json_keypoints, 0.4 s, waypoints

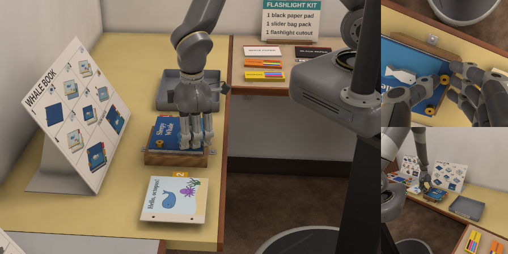R 281 378 79, 1 0 -100, -93 38 -1, 16, tips 0 -20 176, 30 17 177, 0 19 178, -30 16 177. Base. Camera -636 1039 804, 69 -50 -52, -59 -81 -1
{"arm": {"points": [279.8, 378.1, 199.5, 297.0, 371.0, 79.6, 264.1, 384.5, 79.3], "thumb": [0.0, -19.9, 175.6], "index": [30.3, 16.7, 176.8], "middle": [0.0, 18.9, 177.7], "ring": [-30.3, 15.6, 176.8]}, "base": [0.0, 0.0, 0.000]}

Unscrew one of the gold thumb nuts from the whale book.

{"arm": {"points": [279.5, 378.1, 198.2, 297.4, 385.0, 78.3, 262.0, 371.5, 78.2], "thumb": [0.0, -22.1, 175.7], "index": [30.3, 18.7, 176.8], "middle": [0.0, 20.7, 177.8], "ring": [-30.3, 17.6, 176.8]}, "base": [0.0, 0.0, -0.001]}
